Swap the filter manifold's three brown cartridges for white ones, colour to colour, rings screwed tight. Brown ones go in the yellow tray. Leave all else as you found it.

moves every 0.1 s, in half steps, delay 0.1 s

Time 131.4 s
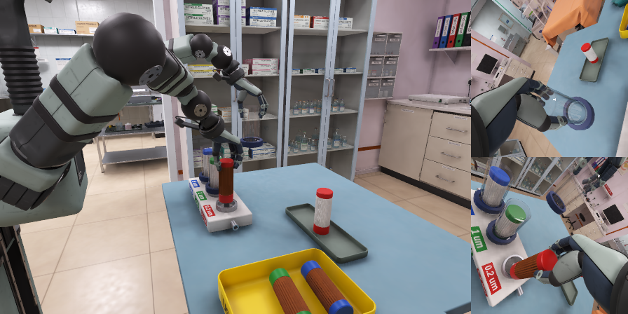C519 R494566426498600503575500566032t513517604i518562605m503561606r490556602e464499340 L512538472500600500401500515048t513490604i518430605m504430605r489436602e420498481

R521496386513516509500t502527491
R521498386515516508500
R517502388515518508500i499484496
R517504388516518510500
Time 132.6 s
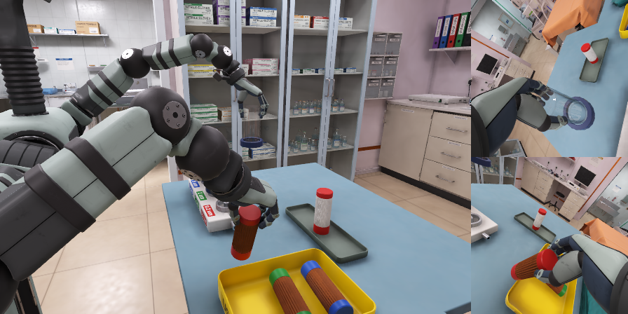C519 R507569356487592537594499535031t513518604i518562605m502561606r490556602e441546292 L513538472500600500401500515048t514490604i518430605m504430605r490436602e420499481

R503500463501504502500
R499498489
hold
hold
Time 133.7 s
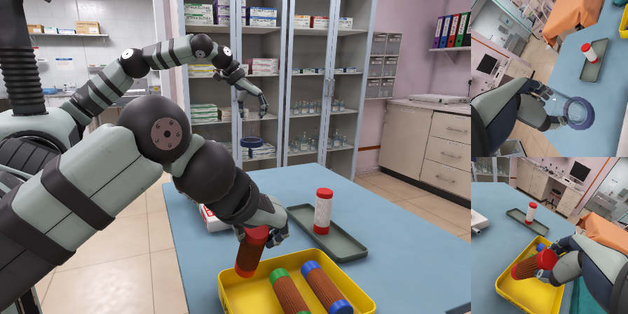C519 R508570349486591538594500533031t513518604i518562605m502561606r490556602e440547291 L513538472500600500401500515048t514490604i518430605m504430605r490436602e420499481

hold
R497514499t502526492i498484496m502488496
R497534499
R497550499
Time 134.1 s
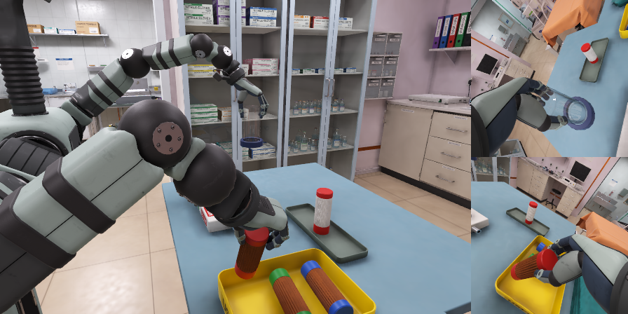C519 R508573349486591538595500533031t513517604i517562605m504561606r490556602e439549291 L513538472500600500401500515048t514490604i518430605m504430605r490436602e420499481

R496556500
R496552500499500498500
R499542498495500498500
R503526488487500495500
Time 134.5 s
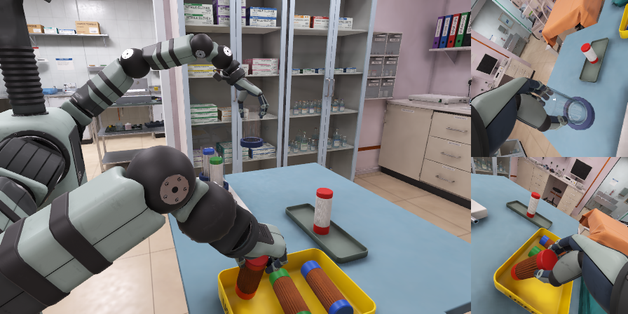C519 R508584348487592537594500533031t513517604i517562605m504561606r490556602e436553290 L513538472500600500401500515048t514490604i518430605m504430605r490436602e420499481

R505518478478500491500
R507522472471500490500
R507532472469500490500
R505544473467500491500
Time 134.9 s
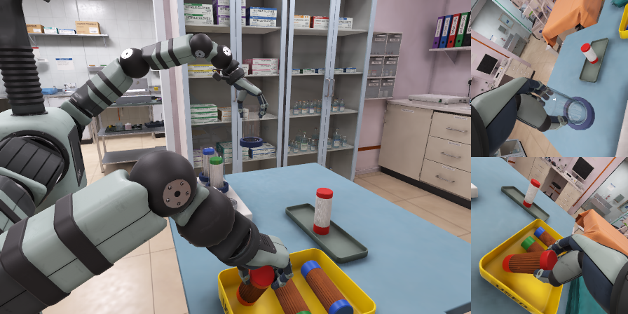C519 R510589343493598520594500533031t514517604i517562605m504561606r490556602e437552290 L512538472500600500401500515048t514490604i518430605m504430605r490436602e420499480

R507550477468500489500
R503550483473500491500t500527492r500496499 Lt501471493
R500550487481500493500r501493498
R500544491
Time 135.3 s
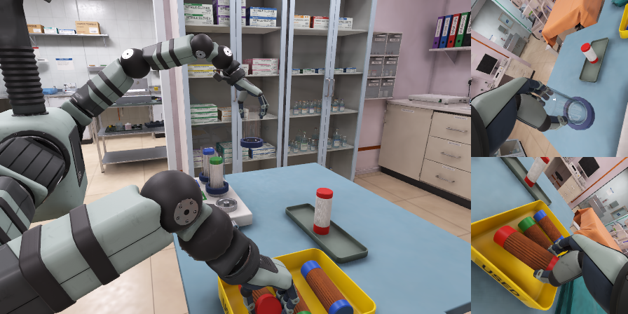C519 R512599338499600502594500533031t513516604i516561605m505560606r489557603e436553290 L513538472500600500401500515048t513490604i518430605m504430605r489436602e420499480

R499534494t500521494i501489497m499492497r501495498
R499518498t500508499i500497500m500498500r500499500
Rt500501500i500502501m500502501r500501500
R496498502t500499500
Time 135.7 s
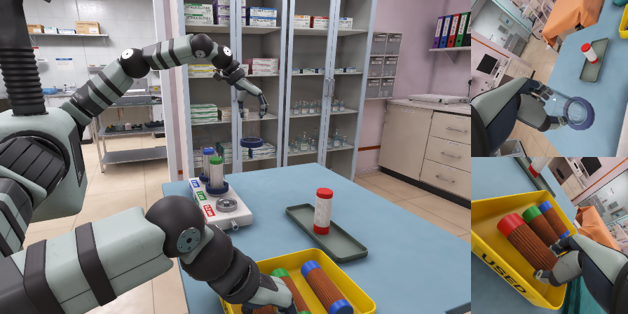C519 R512604337500600500594500533033t514515605i516562605m505560606r489558603e435554290 L513538472500600500401500515048t513490604i518430605m504430605r489436602e420499480

Ri500502500m500502500r500501500
Rt500499500m500502500r500501500
Rt500497500i500503500m500504500r500504500
Rt500493500i500507500m500507500r500509499
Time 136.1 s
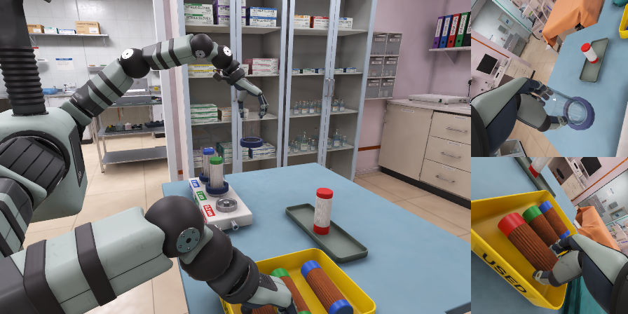C519 R512604337500600500594500533037t514513605i516564605m505563606r489560603e435554290 L513538472500600500401500515048t513490604i518430605m504430605r489436602e420499481

Rt499496500r500509499
Ri501504500m499503499
Rt499501500i501500500r500502500
Ri501498500
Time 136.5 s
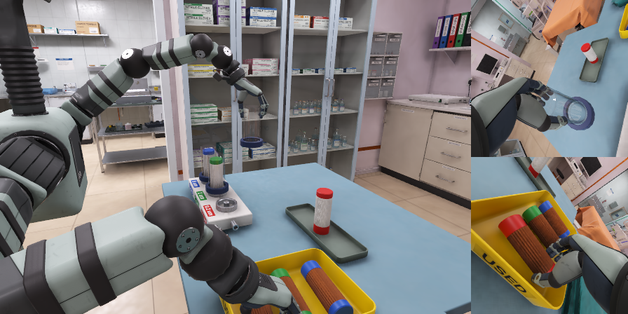C519 R512604337500600500594500533046t513509605i517570606m504568605r489569602e435554290 L513538472500600500401500515048t513490604i518430605m504430605r489436602e420499481

hold
Ri500499500
hold
R498492501t500498500i500502500m500502500r500502500
R498470501t500496500i500504500m500505500r500504500
R499444503i500504500
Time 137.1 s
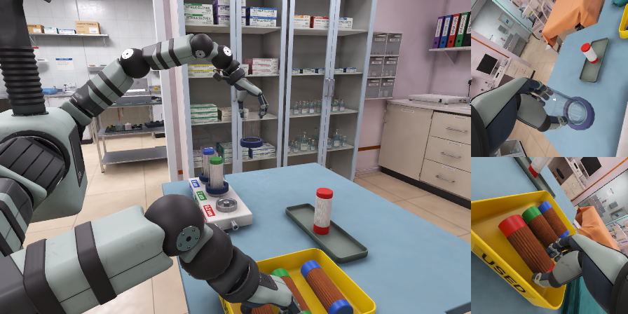C519 R512602337500600500594500533048t513509605i518570606m504570605r489570602e436553290 L513538472500600500401500515048t513490604i518430605m504430605r489436602e420499481

R502434513
R510434526
R527442552
R541450578500498500500
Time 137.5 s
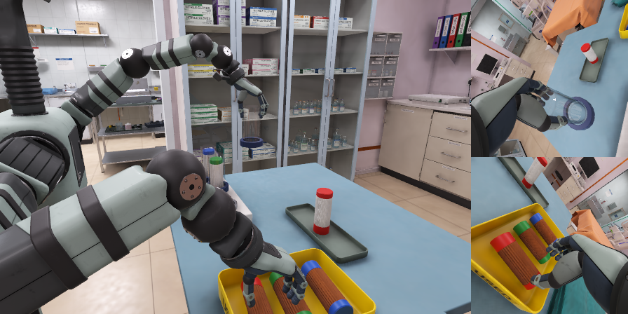C519 R516589342500600500594500533053t512507605i518572605m504572605r489572602e443545292 L513538472500600500401500515048t513490604i518430605m504430605r489436602e420499481

R548458592498496501500
R550464596500494500500
R551466598499494498500
R551468598499494498500
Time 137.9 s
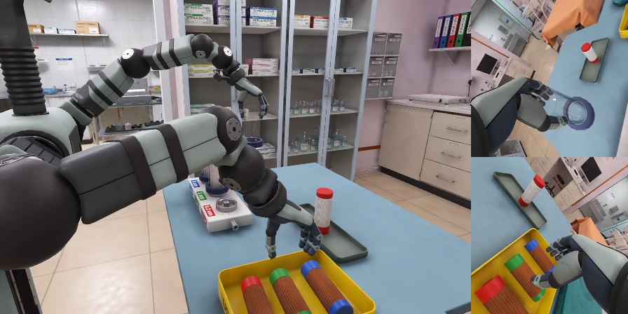C519 R527581362500600500593501536053t512507605i518572605m504573605r489572602e458527305 L513539472500600500401500515048t513490604i518430605m504430605r489436602e420499481

R553470599502494499500
R553472597502496499500
R553474597499496498500
R552474599499494498500
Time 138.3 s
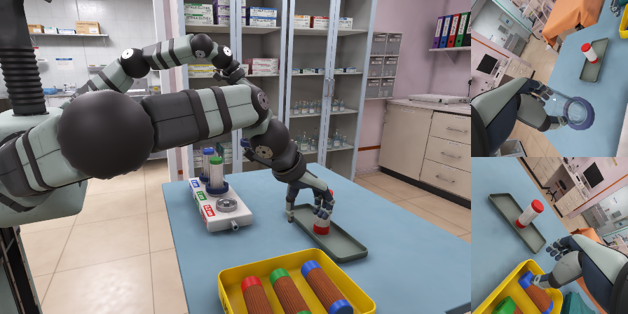C519 R539576383500600499592501540053t512507605i518572605m504573605r489572602e469517325 L513538472500600500401500515048t513490604i518430605m504430605r489436602e420499481

R552474599502494499500
R551476598502496499500
R553482597499496498500
R551490593499496498500
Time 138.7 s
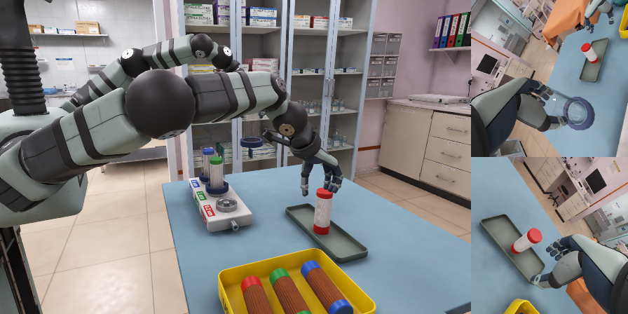C519 R551572404499600500590501543053t512507605i518572605m504573605r489572602e476514350 L513538472500600500401500515048t513490604i518430605m504430605r489436602e420499480

R541502578
R528510553
R515508526
hold
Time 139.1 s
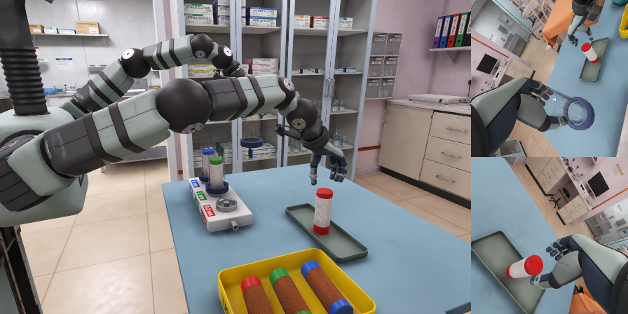C519 R558573416500600500590501544053t512507605i518572605m504573605r489572602e478518368 L513539472500600500401500515048t513490604i518430605m504430605r489436602e420498481

hold
hold
R495498498500498500500
hold
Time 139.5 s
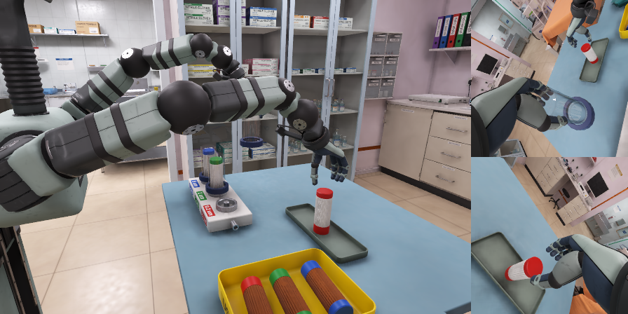C519 R558573416500600500590500544053t512507605i518572605m504573605r489572602e478519368 L513538472500600500401500515048t513490604i518430605m504430605r489436602e420498481

hold
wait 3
R495498498
hold
hold
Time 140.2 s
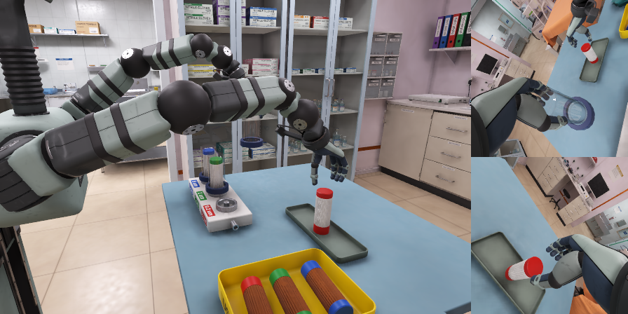C519 R558573416500600500589500545053t512507605i518572605m504573605r489572602e478518368 L513538472500600500401500515048t513490604i518430605m504430605r489436602e420499481

hold
R496514497
R498528496t500502500i500499500m500498500r500499500
R498536496t500505500i500496500m500495500r500495500
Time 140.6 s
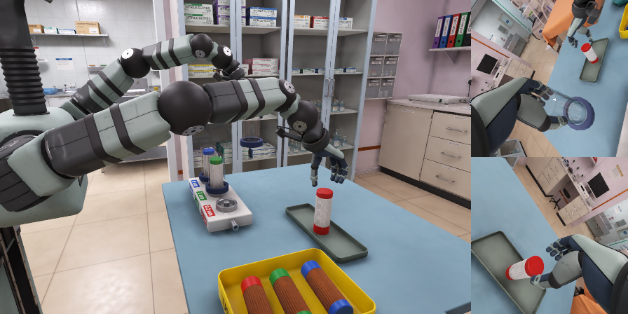C519 R558576415500600500589500545052t512507605i518572605m504572605r489572602e478520367 L513538472500600500401500515048t513490604i518430605m504430605r489436602e420499481

R497536499
R496536500t500501500i500500499m499500500
R496530500t500508500i500496500m500498500
R496518500t500501500i500499500
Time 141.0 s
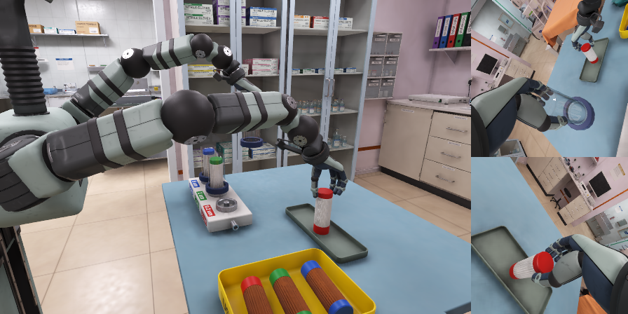C519 R558584415500600500589501545045t513511605i518569605m503569605r489568602e480523365 L513538472500600500401500515048t513490604i518430605m504430605r489436602e420499481

Rt500506499i500496500
R496498500t500498500i500499500
Rt500501500i500499500m500499500r500498500
Rt500503500i500496500m500495500r500495500
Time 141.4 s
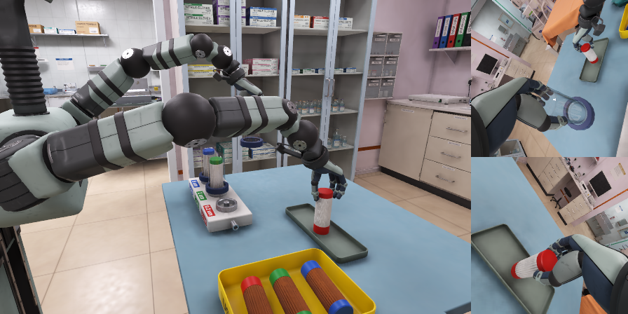C519 R558585415500600500589500545040t513514605i517566605m504567605r489567602e480523365 L513538472500600500401500515048t513490604i518430605m504430605r489436602e420499481

Ri500495500r500495500
Rt500504500i500495500m500495500r500495500
Rt500501500i500499500m499500500r500495500
Rt501511498i500495499m500498499
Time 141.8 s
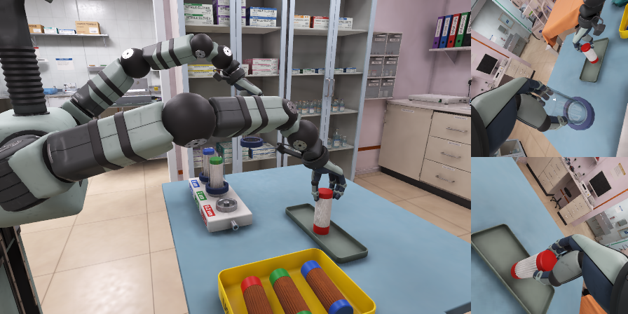C519 R558585415500600500589500545036t513515605i518564605m503563605r489561602e480523365 L513538472500600500401500515048t513490604i518430605m504430605r489436602e420499481

Rt502522495i500489498m500495499
Rt503529491i500484497m501492498
Rt502526492
Rt502526491i499482495m500489497r500498500
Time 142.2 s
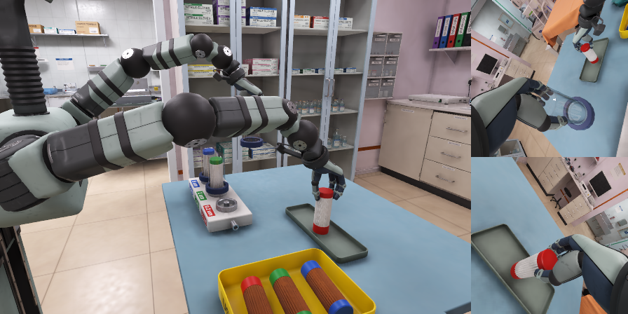C519 R558585415500600500589500545032t513519604i518564606m504563605r489559602e480523365 L513538472500600500401500515048t513490604i518430605m504430605r489436602e420499481

Ri499481495m500489497
hold
hold
R496474500e497498508
R490450502e494490507
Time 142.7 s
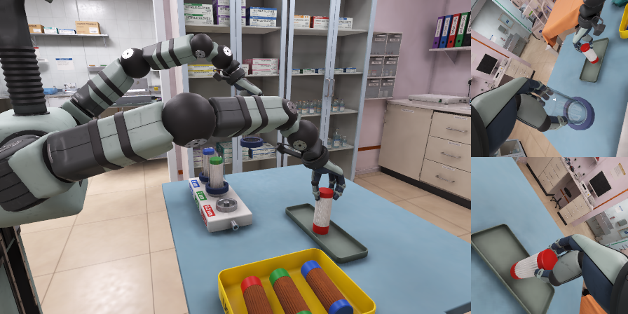C519 R558583415500600500589500545031t513519604i519563605m503563605r489557602e480523365 L513538472500600500401500515048t513490604i518430605m504430605r489436602e420498481

R469442508502498499500e493474490
R442450514500496500500
R418456519500492500500
R405464523500488500500
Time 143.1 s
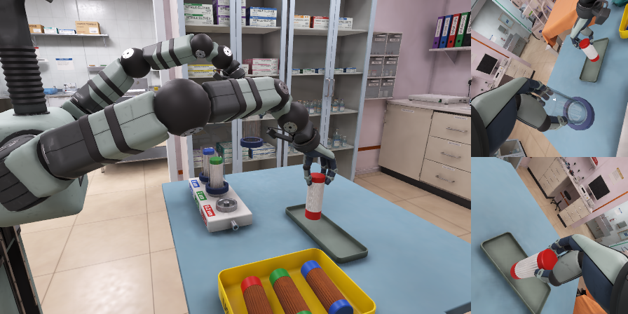C519 R548572418500600500588500548031t513519604i519563605m503563605r489557602e477515359 L513538472500600500401500515048t513490604i518430605m504430605r489436602e420498481

R397472527500486500500
R397476529500486500500
R397480529498486501500
R397480529498486501500
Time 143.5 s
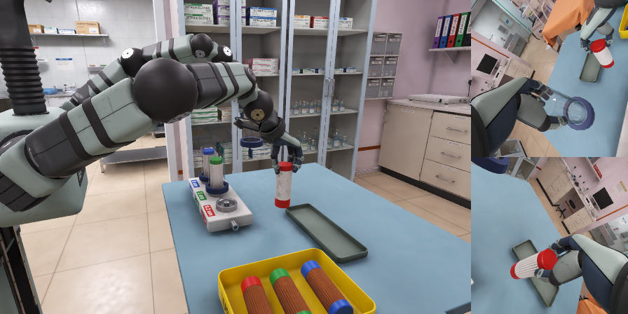C519 R527567424501600500583499556031t513519604i519563605m503563605r489557602e474509351 L513538472500600500401500515048t513490604i518430605m504430605r489436602e420498481

R394482528500484500500
R394484528500484500500e491488495
R396492527501488502500
R400498528499490503500
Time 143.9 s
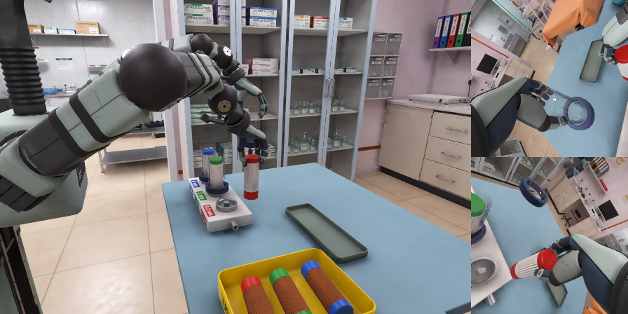C519 R505564430501600500576499565031t513519604i519563605m503563605r489557602e471505350 L513538472500600500401500515048t513490604i518430605m504430605r489436602e420499480

R420510523500492500500
R445518515500494500500
R472516507
hold
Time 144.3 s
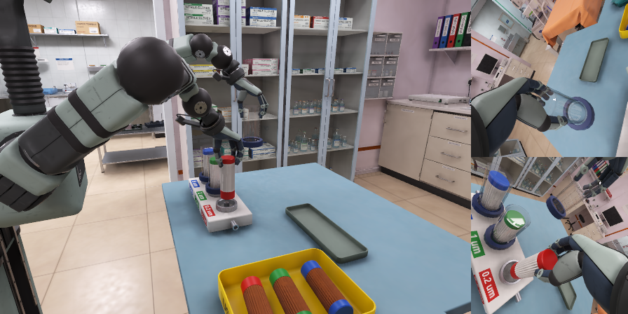C519 R493567434500600500573500568031t513519604i519563605m503563605r489557602e470504352 L513538472500600500401500515048t513490604i518430605m504430605r489436602e420499480

R497500499
hold
hold
hold
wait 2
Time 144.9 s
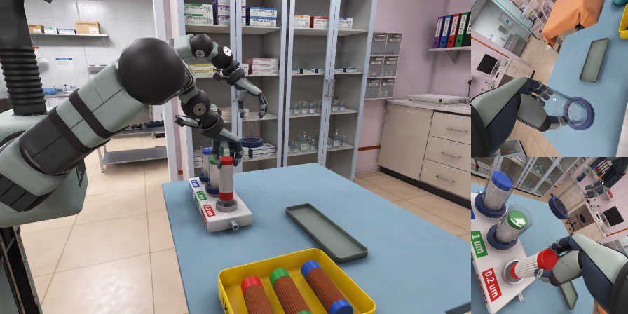C519 R493567434500600500573500568031t513519604i519563605m503563605r489557602e470504352 L513538472500600500401500515048t513490604i518430605m504430605r489436602e420499480

R501498502
hold
hold
hold
R498506501499500498500 Lt503471494
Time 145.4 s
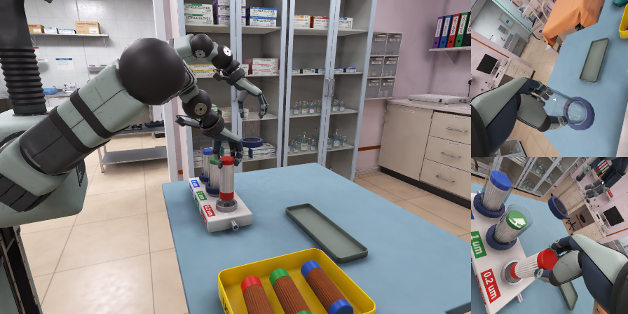C519 R493567434500600500573500568031t513519604i519563605m503563605r489557602e470504352 L513538472500600500401500515048t513490604i518430605m504430605r489436602e420499480

R499514503498500496500
R499524503
R498530501
R497532499
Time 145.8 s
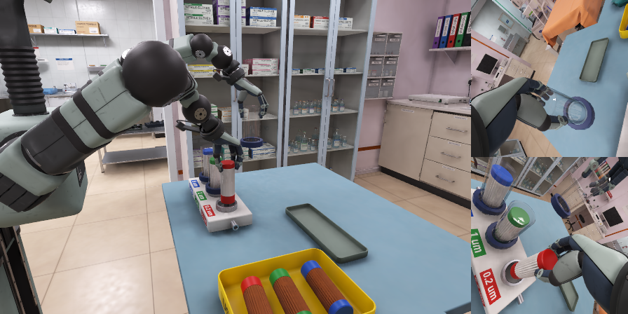C519 R494571435502600500573498568031t513519604i519563605m503563605r489557602e471505353 L513538472500600500401500515048t514490605i518430605m504430605r490436602e420499480

R497538495
R497538495t503526492i499483496m501490498
hold
R497502499
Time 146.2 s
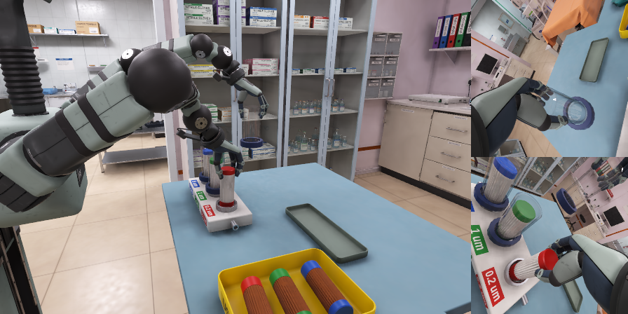C519 R494576434501600499573499568031t513519604i519563605m503563605r489557602e473507354 L513539472500600500401500515048t514490605i518430605m504430605r490436602e420499480

hold
Lt501471493
hold
R498498501
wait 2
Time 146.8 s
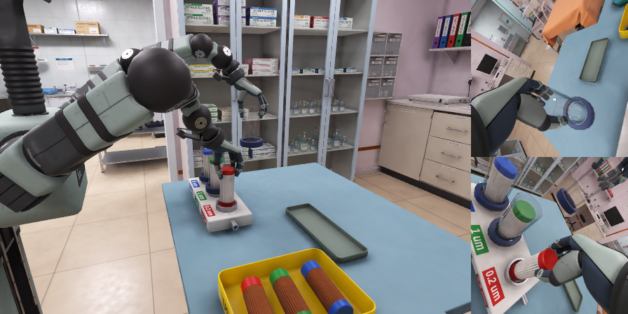C519 R493576434501600499573499568031t513519604i519563605m503563606r489557602e473507354 L513538472500600500401500515048t514490605i518430605m504430605r490436602e420499480

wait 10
Rt501516496i499491498m500495498
Rt500501500i500499500m500499500
Rt500499500i500501500m500501500r500501500
hold
Rt500500499i500501500m500501500r500502500
Ri500501500m500501500r500502500
Rt500496500i500505500m500505500r500505500
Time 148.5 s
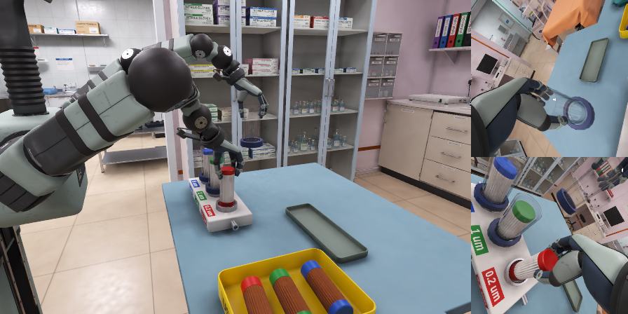C519 R494576435502600499573499568036t512516604i519565605m503564606r489559602e473507354 L513538472500600500401500515048t514490605i518430605m504430605r490436602e420499480

Rt500493501i499506500m500505500r500509500
Ri499504500r500509500
Rt500497500i499501500m500500499
R497488499t500498500i499501500m500501500r500504500 Lt500471493
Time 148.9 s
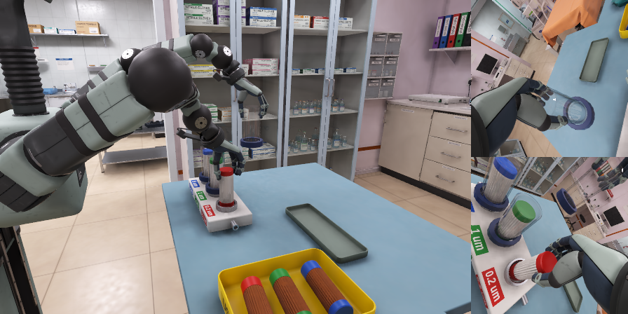C519 R494576435502600499573499568047t512510605i518570605m503569606r489568602e473507354 L513538472500600500401500515048t514490605i518430605m504430605r490436602e420499480

R497468499t500496500i500503500m500504500r500505500
R499450494500502500500i500502500m500504500 L490498489
R501444484500504500500 L481502469
R507448463500508500500 L470504446
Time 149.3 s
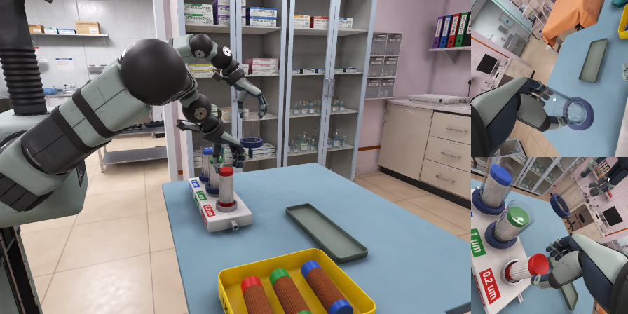C519 R494567433501600499574499567053t512506605i518572605m503572605r489572602e470503352 L511539469500600500401500515047t512490605i518430605m504430605r489436602e419498481

R516458435500512500500 L460506426
R522470412500518500500 L455506415
R527478403500522500500e489512430 L453506411
R527484403501524502500e487516431 L453506411t503471494
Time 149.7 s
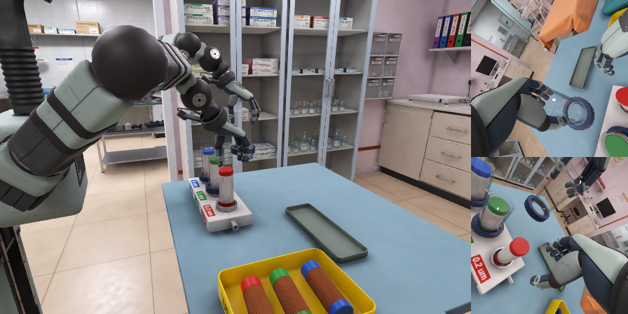C519 R499560417501600500582499557053t512506605i518572605m503572605r489573602e466502338 L503540453500600501401500515047t512490605i518430605m504430605r489436602e415494482

R527490403501524502500e475506434 L454508413
R527490403500524500500e469502435 L458506420
R524490402500522500500e466504438 L464504438
R521490413500518500500e471510448 L477502460
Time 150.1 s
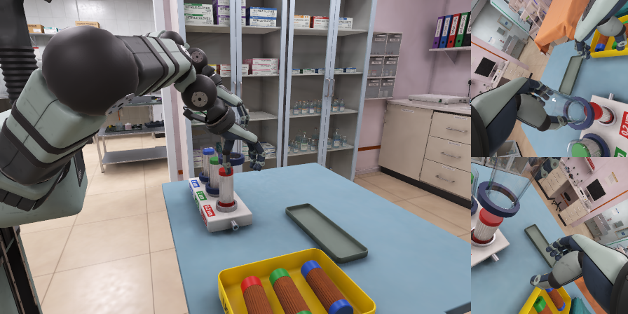C519 R505558396500600500591500542053t512506605i518572605m503572605r489573602e460504324 L494542436500600501401500515048t513490605i518430605m504430605r489436602e413491478

R518492431500512500500 L488500484498500501500
R513494456498508501500
R504498480
L497498504
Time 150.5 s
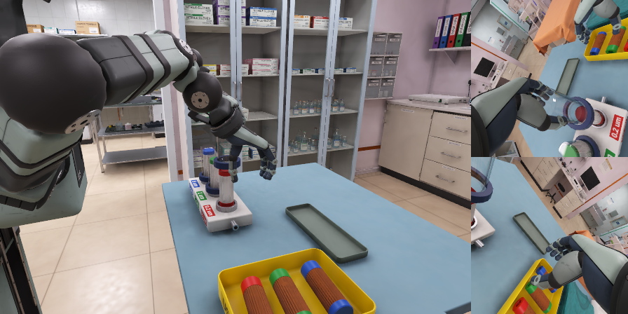C519 R508558385500600500593500537053t512506605i518572605m503572605r489573602e457506317 L493543434499600500401499515048t513490605i518430605m504430605r489436602e413491478

R496498502
hold
hold
hold
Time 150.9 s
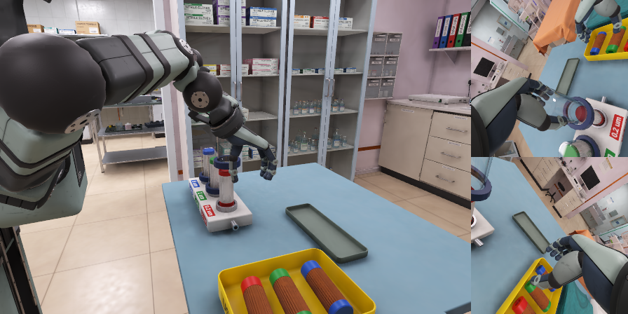C519 R508557385500600500593500537053t512506605i518572605m503572605r489573602e457506317 L493542434499600500401499515048t513490605i518430605m504430605r489436602e413491478

hold
hold
hold
R496496502 L496498502
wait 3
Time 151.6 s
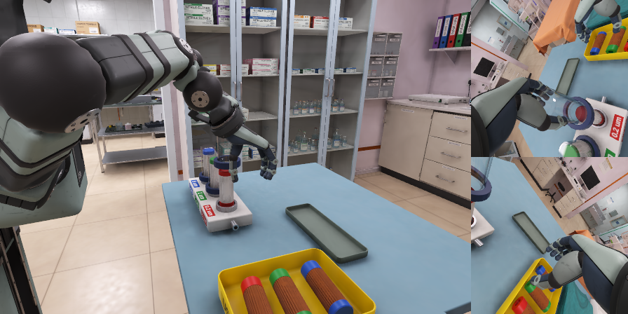C519 R508557385500600500593500537053t512506605i518572605m503572605r489573602e457506317 L493542434499600500401499515048t513490605i518430605m504430605r489436602e413491478

L493506499
R496500502 L488516494502500499500
L491524495t503471493
L495528498
L496518502
